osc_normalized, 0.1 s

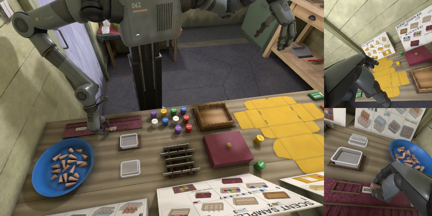R 299 -340 844, -7 34 -94, 84 -49 -24, 9, tips 16 28 124, 25 64 125, 6 44 74, -13 40 66. L 371 420 1226, 1 0 -100, -98 -17 -1, 96, tips 17 13 122, 29 -106 123, 6 -107 125, -18 -107 121. Base. Camera 796 -207 1551, -59 21 -78, 35 94 -1

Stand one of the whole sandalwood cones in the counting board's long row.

[0.004, 0.003, -0.014, 0.002, 0.000, 0.028, 0.80, 0.000, 0.000, 0.000, 0.000, 0.000, 0.000, 0.000, 0.000, 0.000, 0.000, 0.000, 0.000, 0.000, 0.000, 0.000, 0.000, 0.000, 0.000, -1.00, 0.000, 0.000, 0.000, 0.000, 0.000, 0.000, 0.000, 0.000, 0.000, 0.000, 0.000, 0.000, 0.000, 0.000, 0.000]
